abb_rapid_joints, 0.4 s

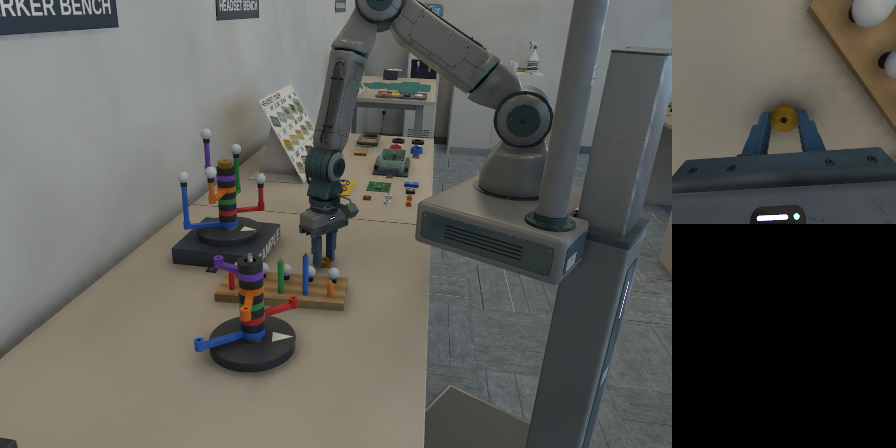R joints -22 51 22 121 -59 20 -81, 370 270 17, 0 -1 -100, 9 100 -1, 31. Torso joints 604. Base. Camera -360 1142 563, 58 -72 -37, -77 -63 3
MoveAbsJ [-22.2,51.4,21.9,120.5,-59.2,20.2,-81.1], vmax, fine, tool0;
g_MoveTo 30.9;
Set_torso [604.2];
Set_base [0.0,0.0,0.0];

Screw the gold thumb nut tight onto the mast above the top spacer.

MoveAbsJ [-21.3,50.4,23.3,120.9,-58.1,21.3,-82.0], vmax, fine, tool0;
g_MoveTo 0.1;
